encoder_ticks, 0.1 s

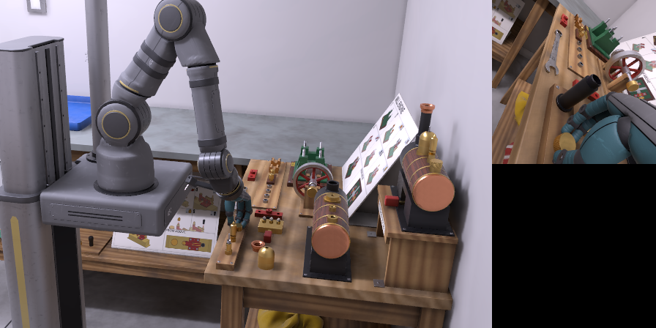R joints -1 23 -15 145 89 41 -159, 321 42 30, 0 0 -100, 46 89 0, 18, tips 13 23 105, 20 53 106, 5 54 105. Torso joints 583. Base. Camera 505 -1173 636, -13 93 -34, 99 15 4
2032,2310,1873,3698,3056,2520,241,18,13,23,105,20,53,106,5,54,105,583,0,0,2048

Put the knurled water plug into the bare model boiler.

2025,2265,1861,3698,2993,2519,309,3,14,32,102,19,49,104,5,51,104,583,0,0,2048
